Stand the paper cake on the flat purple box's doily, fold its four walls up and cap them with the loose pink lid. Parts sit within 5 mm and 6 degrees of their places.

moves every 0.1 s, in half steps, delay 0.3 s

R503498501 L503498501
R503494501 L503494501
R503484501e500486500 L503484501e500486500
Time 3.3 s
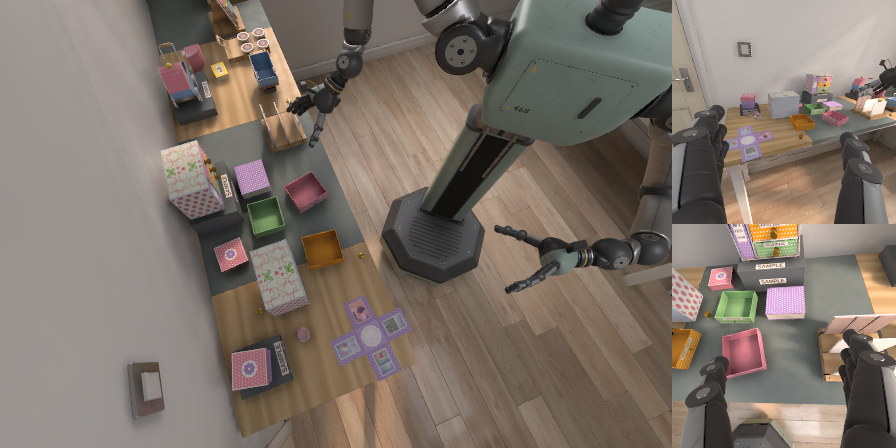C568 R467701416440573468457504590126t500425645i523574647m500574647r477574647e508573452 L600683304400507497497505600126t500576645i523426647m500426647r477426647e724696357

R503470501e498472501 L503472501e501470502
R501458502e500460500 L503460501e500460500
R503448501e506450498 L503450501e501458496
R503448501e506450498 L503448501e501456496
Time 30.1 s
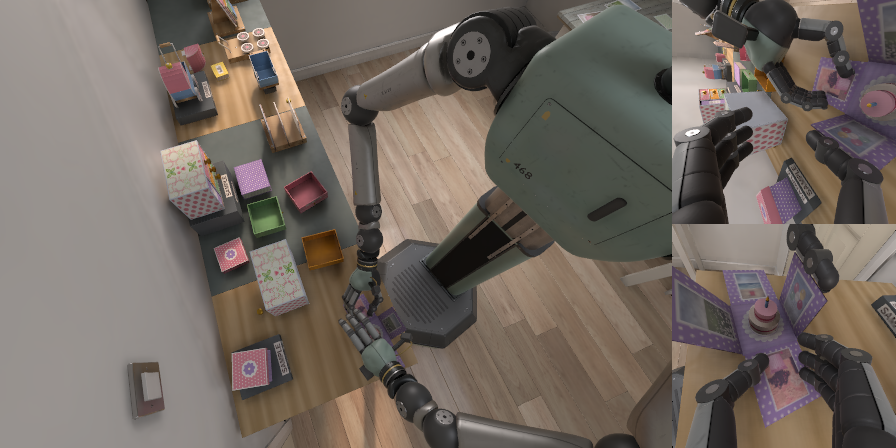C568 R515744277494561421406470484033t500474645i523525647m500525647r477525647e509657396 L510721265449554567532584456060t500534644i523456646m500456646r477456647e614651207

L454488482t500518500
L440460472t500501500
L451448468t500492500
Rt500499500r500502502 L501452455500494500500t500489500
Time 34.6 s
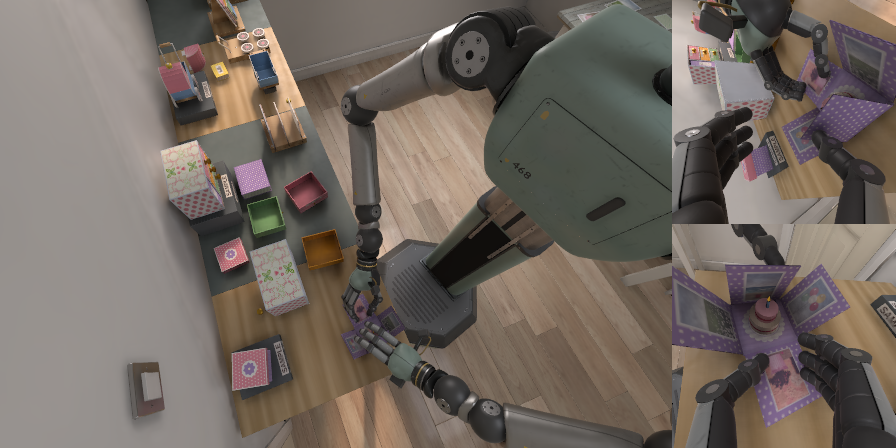C568 R514745277494561421406470484033t500474645i523525647m500525647r477526647e509657396 L519723258432554549544584468069t500543645i523456646m500456646r477456647e637653209

L529472450
Rt500496501 L535454441
Rr500499501 L536456439
L537476436
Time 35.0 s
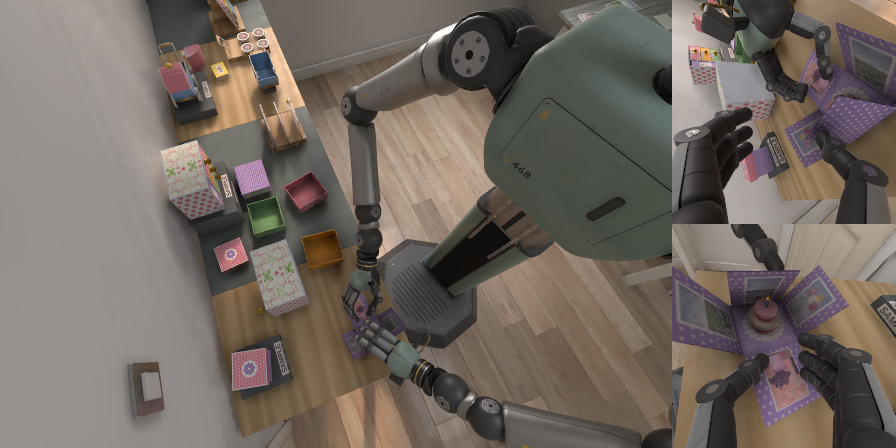C568 R514745277494561421406470484033t500474645i523525647m500525647r477526647e509657396 L520722256431554548544584468072t500546645i523456646m500456646r477456647e637654209

L528490448e523468479
L514498474
hold
hold
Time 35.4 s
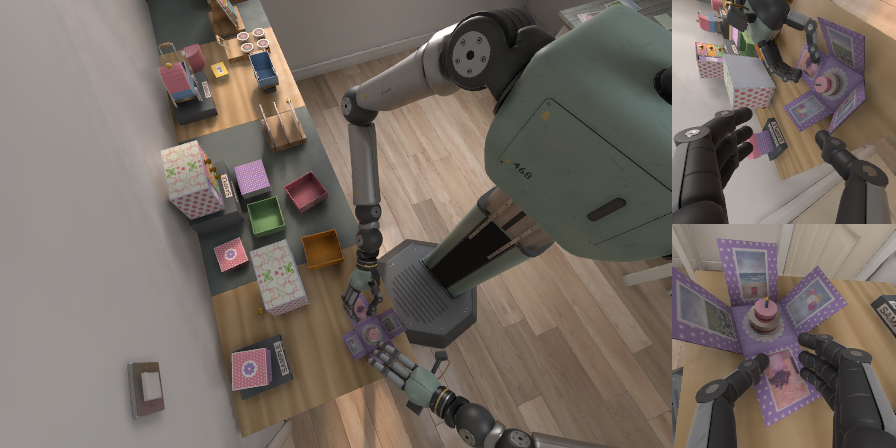C568 R514745277494561421406470484033t500474645i523525647m500525647r477526647e509657396 L528715243431554548544584468072t500546645i523456646m500456646r477456647e645645203

hold
hold
Rr500499501 Lt500510500i500490500m500490500r500508500
Lt500502502i500493501m500493501r500512501
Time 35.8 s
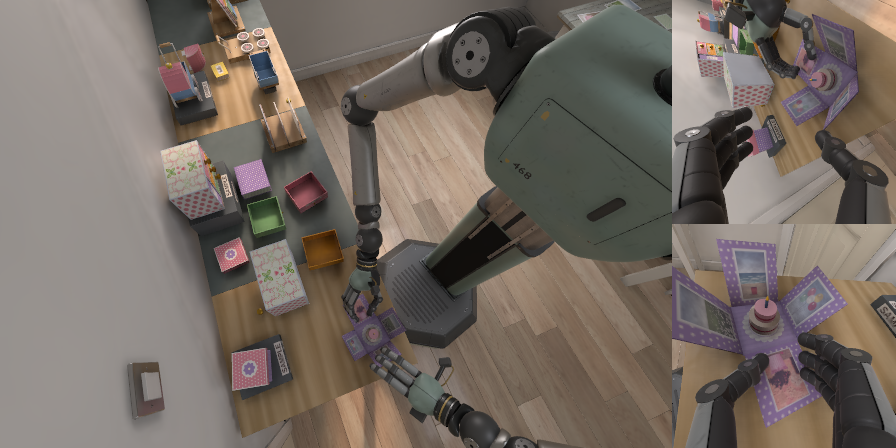C568 R514744277494561421406470484033t500473645i523525647m500525647r477526647e509657396 L528715241431554549544584468072t500546645i523456646m500456646r477456647e646643201

Lt500508501i500486499m500485499r500516499
Lt500507501i500484497m500486498r500516498
Lt500509500i500484497m500487498r500515497
Rr500498501 Lt500508500i500484496m500491499r500515496
Lt500508500i500488497m500493500r500515496
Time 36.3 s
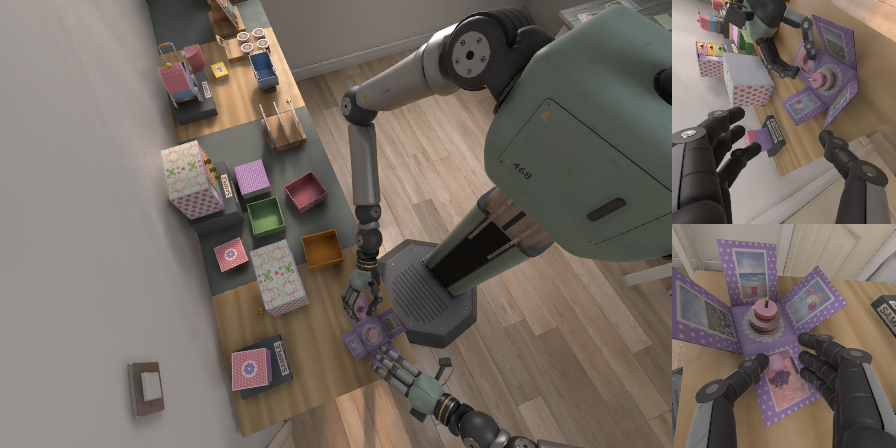C568 R514744277494561421406470484033t500473645i523525647m500525647r477526647e509657396 L528715241431554549544584468089t500552646i523445646m500445647r477469647e646643202

Lt500507500i500490498m500494500r500514495
Lt500507499i500492498m500494499r500514494
Lt500508499i500493498m500494499r500513493
Rt500496500 Lt500507499i500493498m500494499r500513493
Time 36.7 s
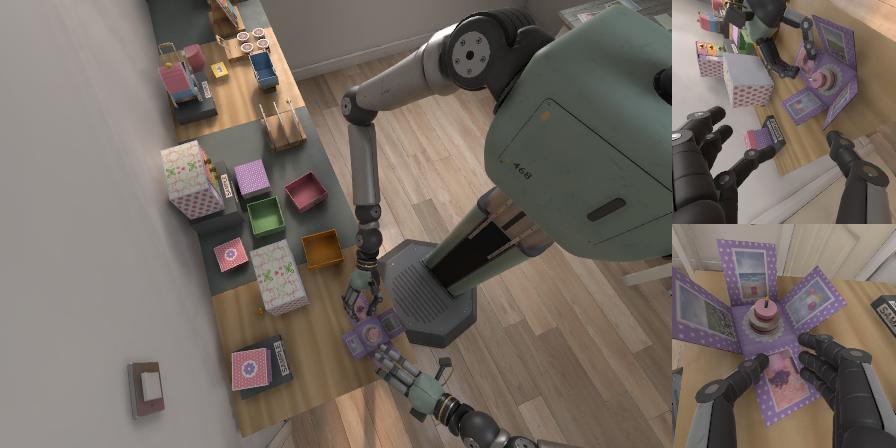C568 R514744277494561421406470484034t500473645i523525647m500525647r477525647e509657396 L528715241431554549544584468111t500561647i523427642m500432645r477486642e646643202

Lt500507499i500494498m500494499r500512492
L500500500502500499500t500507498i500495498m500494498r500512491
R503514503 L502500499508498493500t500507498i500495498m500494498r500511491
L502502499514494487500t500507498i500495499m500494498r500510491
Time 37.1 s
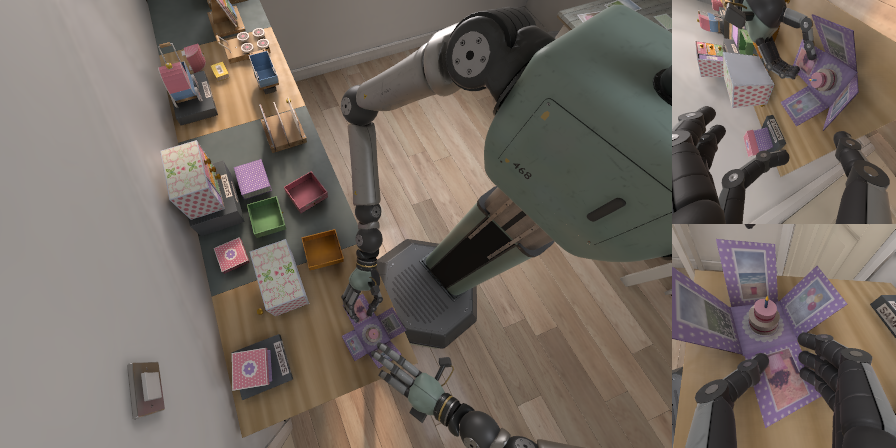C568 R514744277494561421406470484034t500473645i523525647m500525647r477525647e509657396 L528715241431554549544584468126t500570646i523418640m500424644r477502635e646643202

L504508499526492478500t500506498i500496499m500495499r500510490
Rt500497501 L505514496536490470500t500506497i500495498m500495498r500508490
L506518494539488465500t500507496i500494496r500506491
Rt500498501 L511520494539488465500t500506497i500494496r500503493
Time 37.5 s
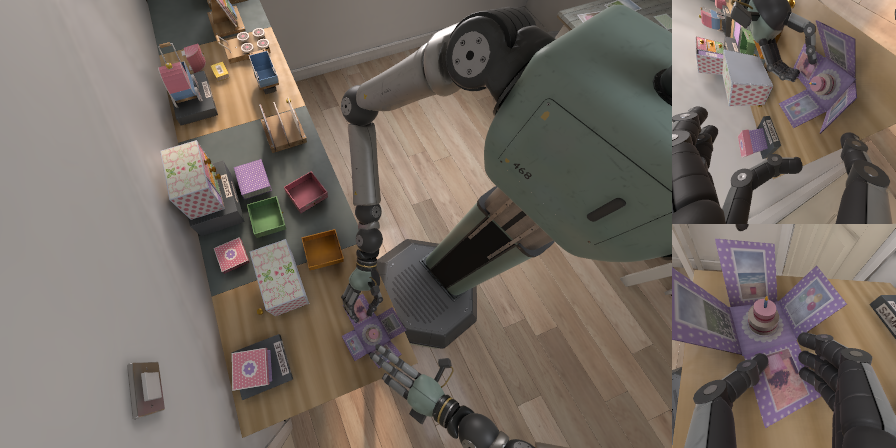C568 R514744277493561421406470485034t500473644i523525647m500525647r477525647e509657396 L529715241434555551551583477126t500578644i523412638m500417642r477515624e646643201

L513522495539488465500i500495497r500502494
Rr500500501 L513524494539488465500r500501495
L511524494539488467500t500503499i500497498r500500495
Rt500498501r500499500 L511524494539488467500t500503498i500498498r500500495
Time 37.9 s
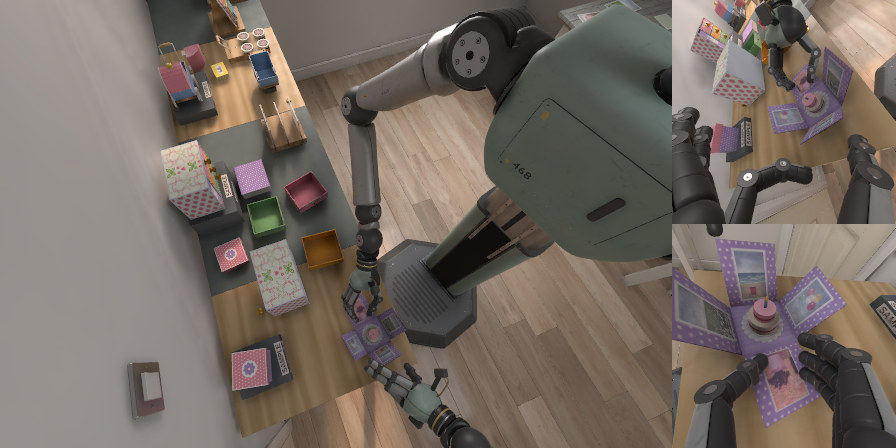C568 R514744277494561421406470485034t500473645i523525647m500525647r477525647e509657396 L531720240443554562571570505126t500584640i523405635m500413640r477522613e640645202

L513526494539488465500r500500495
L514528493539488465500t500501499r500500495
L514530493537488466500i500499500r500500495
L514534497537488466500r500500495
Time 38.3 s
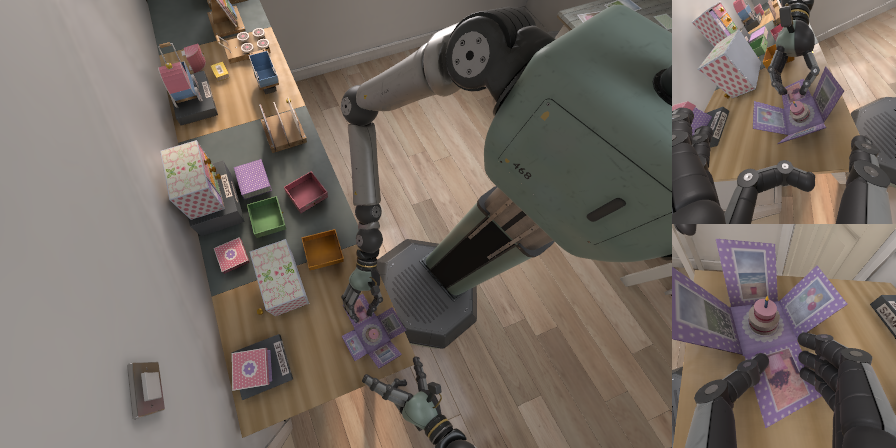C568 R514745277494561421406470485033t500473645i523525647m500525647r477525646e509657396 L534725239450547572585544530126t500587639i523402632m500413640r477523607e633648204

L503540514533490472500r500499495
Rr500498501 L490546533526492478500r500499496
L478540546512496487500
L473530550503498497500
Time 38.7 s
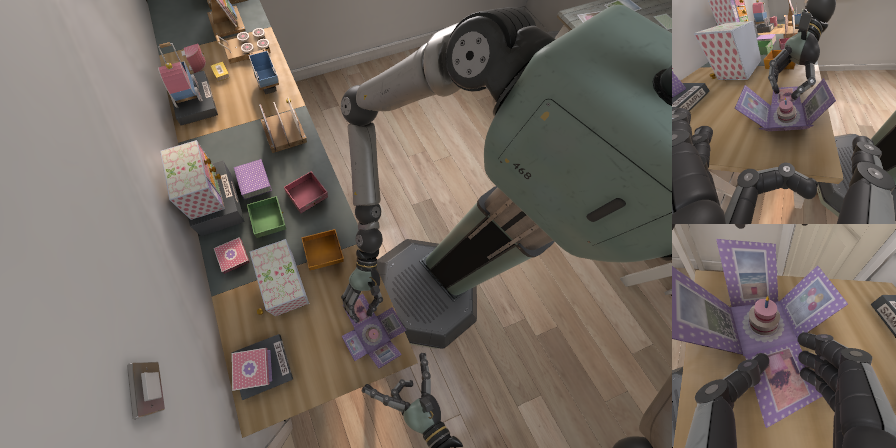C568 R514745277494561421406470484033t500474645i523525647m500525647r477526646e509657396 L536732238453538580588511546126t500588638i523400632m500413640r477522601e621651207

L477520548
Rr500498501 L480510541
L483502529
L488500521
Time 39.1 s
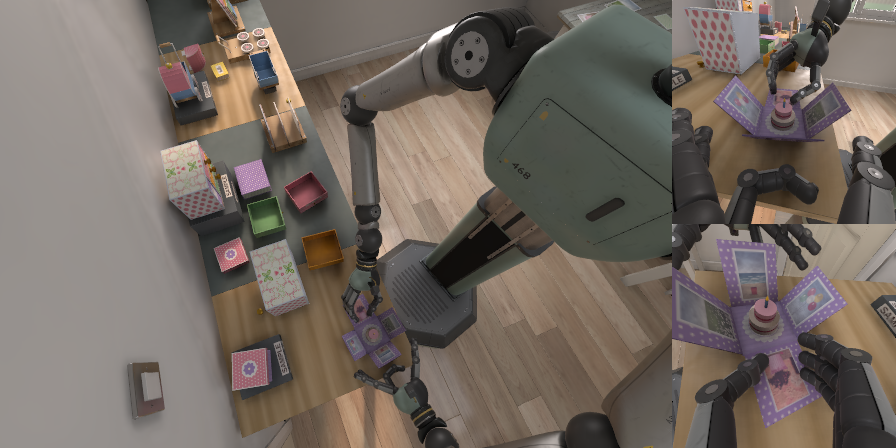C568 R514744277494561421406471484034t500473645i523525647m500525647r477525646e509657396 L532740248454534582587500549126t500588638i523401632m500413640r477522598e608656214

L495500510
hold
hold
Lt500490505m500506503r500498507
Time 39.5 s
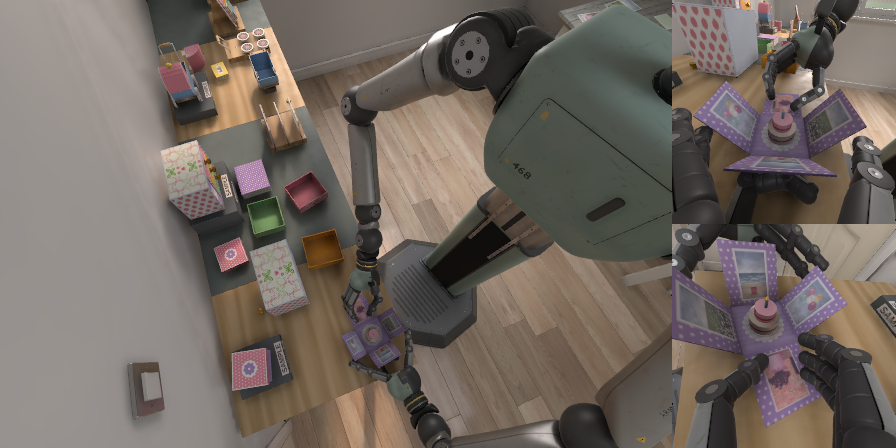C568 R514744277494561421406470484034t500473645i523525647m500525647r477525647e509657396 L528740254454534582587500549126t500588638i523401632m500413640r477522598e607658217

Lt500491504m500508504r500495510
Rt500498501 Lt500492504m500510505r500494511
Lt500493503m500509504r500494510
Lt500493502r500496508
Lt500493502m500505501r500498506
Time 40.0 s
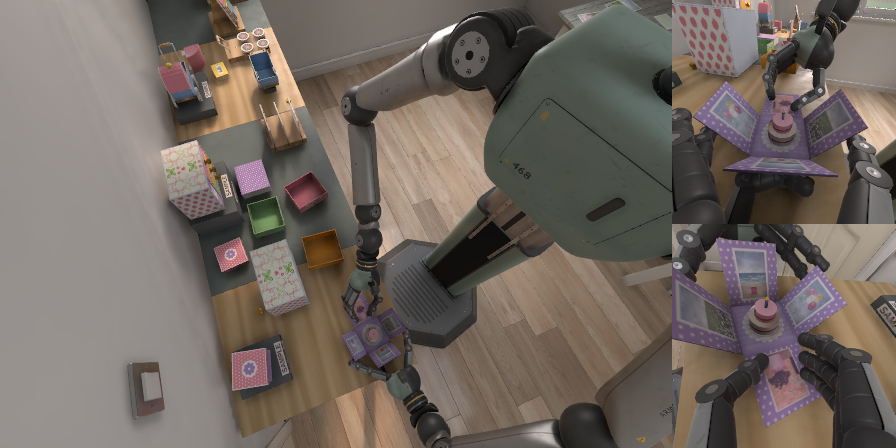C568 R514744277494561421406470484034t500473645i523525647m500525647r477525647e509657396 L528740254454534582587500549126t500581642i523401632m500418643r477519605e607658218

Lt500493502m500504501r500499506
Rr500497501 Lt500493501m500504501r500499505
Lt500492501m500505501r500499505
Lt500492501r500498505
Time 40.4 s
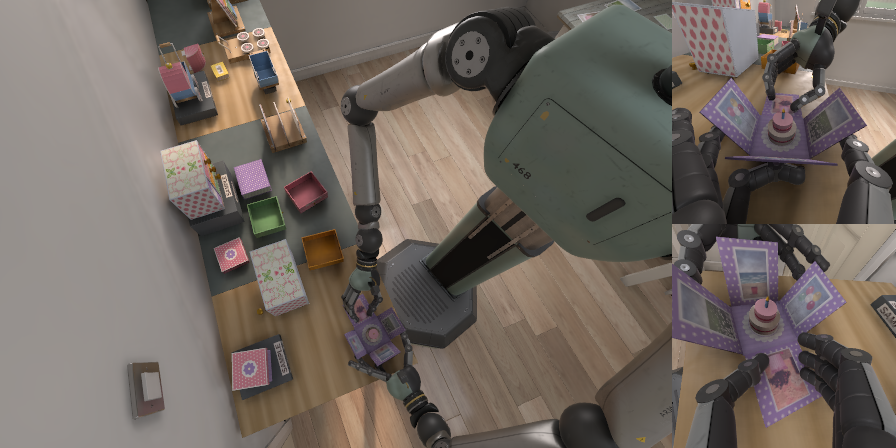C568 R514744277494561421406470484033t500474645i523525647m500525647r477526647e509657396 L528740254454534582587500549126t500574644i523401632m500427646r477515614e607658218

Lt500492500m500504500r500498505
Rr500497500 Lt500491500m500504500r500498505
Lt500491500m500505500r500498505
L501500502t500491499m500505500r500498505
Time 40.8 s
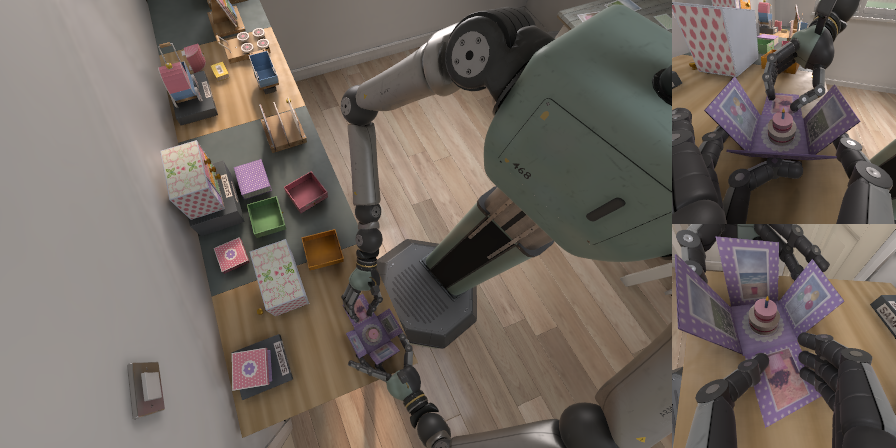C568 R514744277494561421406470484034t500473645i523525647m500525647r477525647e509657396 L528740254454534582587500549116t500565646i523401632m500431647r477513620e607658218

Rt500498500 L499500503m500506500r500498505
L499502503m500506500r500498505
L499502503t500498500m500506500r500498505
L499502504499500498500m500506500r500497505
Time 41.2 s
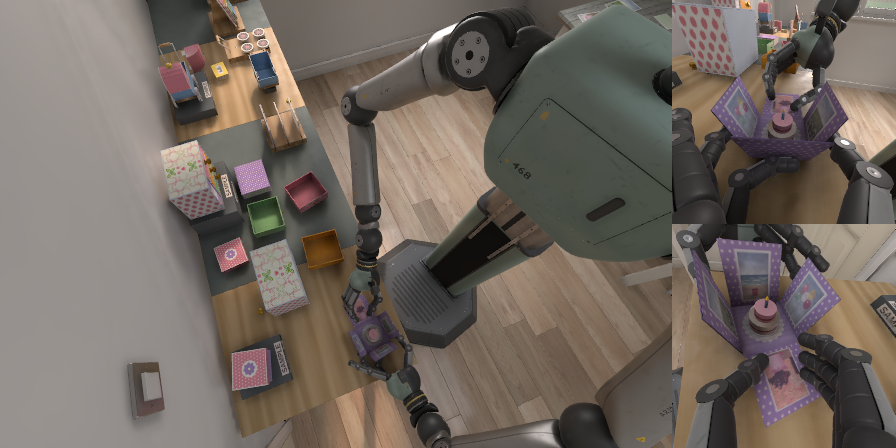C568 R514744277494561421406470484034t500473645i523525647m500525647r477525647e509657396 L528741254454534582587500549101t500556645i523401632m500437647r477511626e607658218

L499502504r500496505
Lm500506499r500495505
Lm500506499r500495505
Lm500506499r500495505
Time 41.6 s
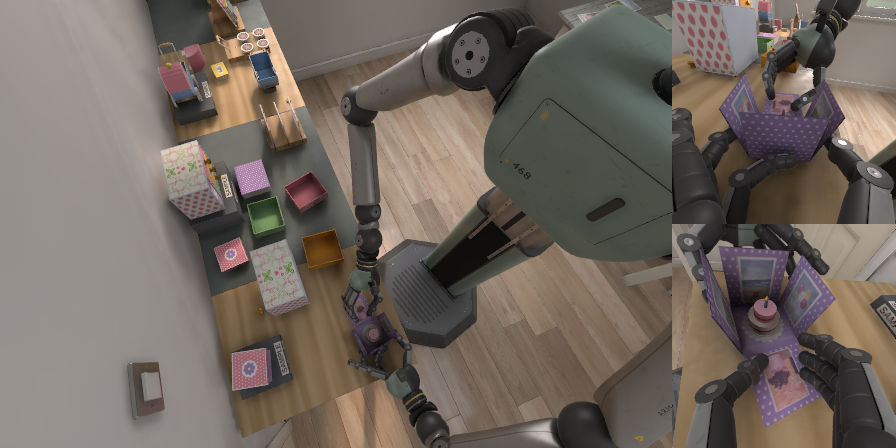C568 R514744277494561421406470484034t500473645i523525647m500525647r477525647e509657396 L528741254454535582587500549092t500553645i523401632m500443647r477508632e607658218

Lr500495505
Lm500500501
Lm500497501r500499501
Lr500501499
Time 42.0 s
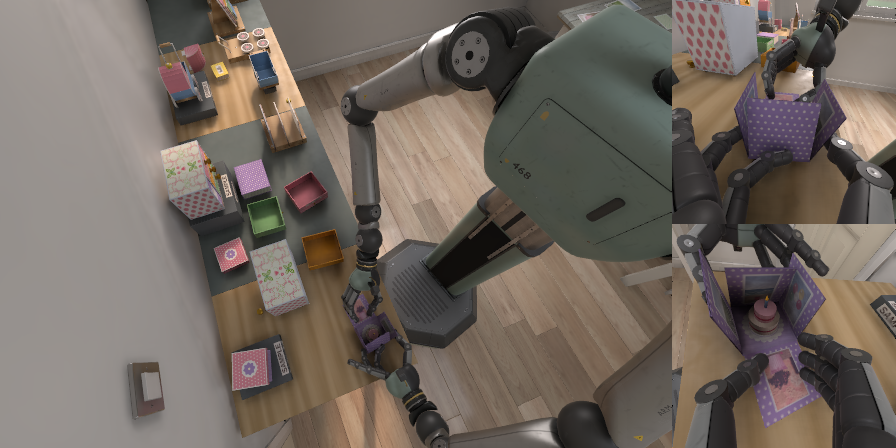C568 R514744277494561421406470484034t500473645i523525647m500525647r477525647e509657396 L528741255454535582587500549086t500553645i523401632m500449646r477504637e607658218

Rr500498500 Lm500497501r500503497
Rt500499501 Lm500499500r500504495
Lr500505495
Lt500481500m500512500r500500501
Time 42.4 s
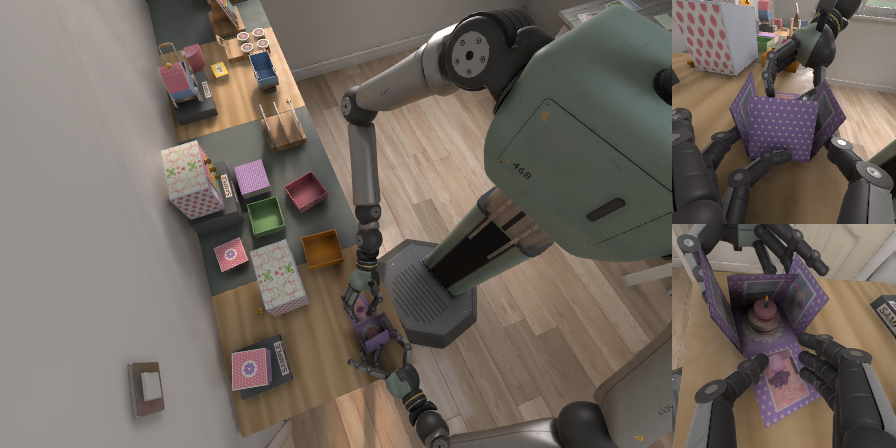C568 R514744277494561421406470485034t500473645i523525647m500525647r477525647e509657396 L528741255454535582587500549089t500553645i523401632m500446647r477504638e607658218

Lm500516501r500499502
Lt500474498m500516500r500496504
Rr500496501 Lt500474496m500516500r500495505
Lt500474496r500494506
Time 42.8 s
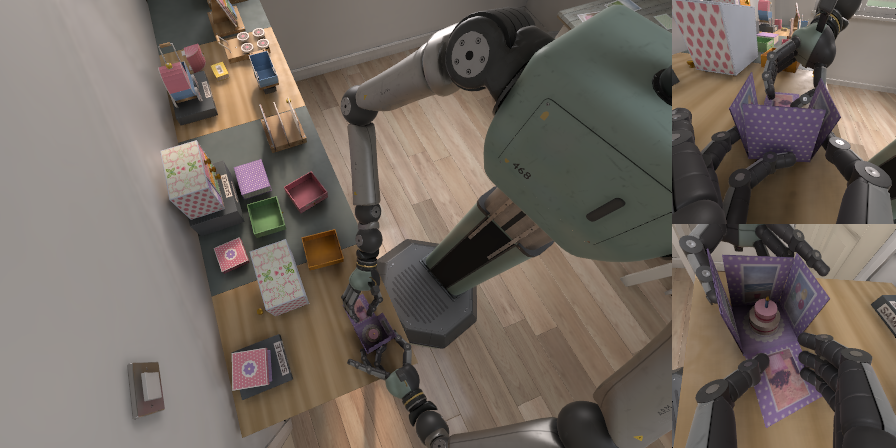C568 R514745277494561421406471484033t500474645i523525647m500525647r477526646e509657396 L528741255454535582587500549078t500546645i523401632m500450647r477508634e607658218

Lt500473495r500494506
Rt500498500 Lt500473494r500494505
Rr500496500 Lt500473494r500494505
Lt500473494r500494505
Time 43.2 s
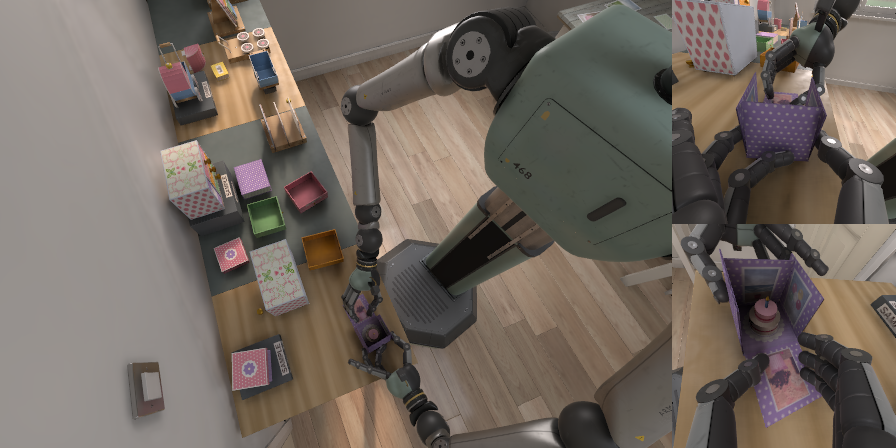C568 R514744277494561421406470484033t500474645i523525647m500525647r477526647e509657396 L528741255454535582587500549073t500541646i523401632m500450647r477506636e607658218

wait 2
R496492514t500494500i500504500m500504500r500500501
R491472524503496501500t500490500i500507500m500507500r500504500
R485460524501490515500t500486500i500510500m500510500r500510500
R484460522500480530500t500487500i500511500m500511500r500513500
R489472518501474540500t500490500i500512500m500512500r500514500 L505504502
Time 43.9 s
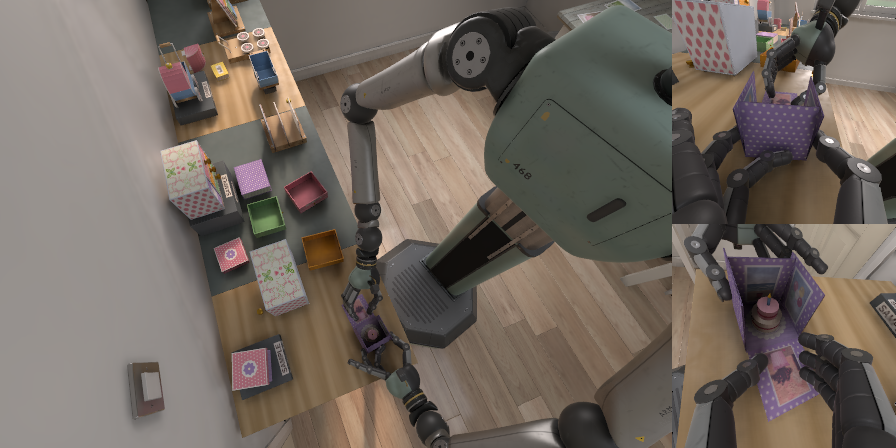C568 R514743279494562422406471484037t500471645i523526647m500526647r477525647e509656397 L528741254454535582587500549073t500538646i523401632m500447647r477503637e607658218

R491484511502474544500t500492500i500511500m500511500r500512500
R492490507502474544500
R491492505501472544500 L503506501
R490492508501472546500
